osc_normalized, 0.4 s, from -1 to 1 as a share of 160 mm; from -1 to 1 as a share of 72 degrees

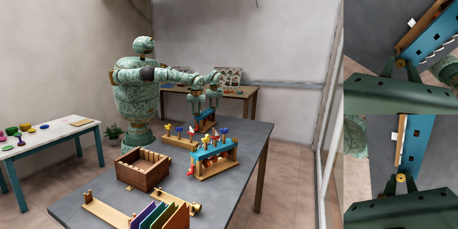R 596 -63 125, -1 2 -100, 93 38 0, 25. L 629 137 124, 0 0 -100, -86 -52 0, 33. Base. Camera 1153 -1115 503, -55 78 -31, 82 57 -4

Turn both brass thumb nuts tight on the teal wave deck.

[0.003, 0.004, -0.001, 0.002, 0.001, -0.014, 0.38, 0.003, 0.004, 0.002, 0.006, 0.001, -0.007, 0.38, 0.000, 0.000, 0.000]
